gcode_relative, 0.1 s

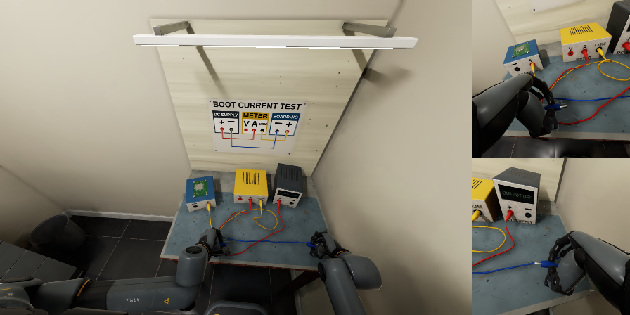R 367 -280 57, 10 37 -92, 85 -52 -11, 0, tips 17 34 107, 25 56 109, 6 45 63, -14 43 57. L 346 82 60, 3 -39 -92, -92 -37 12, 0, tips 17 -34 108, 25 -55 109, 6 -45 64, -13 -42 57. Base. Camera 133 7 744, 73 5 -69, 7 -100 0

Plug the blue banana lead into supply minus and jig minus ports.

T1 G91 G1 X7.0 Y3.4 Z3.1 A1.5 B1.3 C-5.1 S0.1
T1 M100 (thumb) 0.8 1.0 -1.0
T1 M100 (index) 1.0 -1.1 -1.1
T2 G91 G1 X3.8 Y7.1 Z2.9 A-1.8 B1.7 C5.6 S0.3
T2 M100 (thumb) -0.1 -1.0 0.0
T2 M100 (index) -1.0 1.1 -0.7
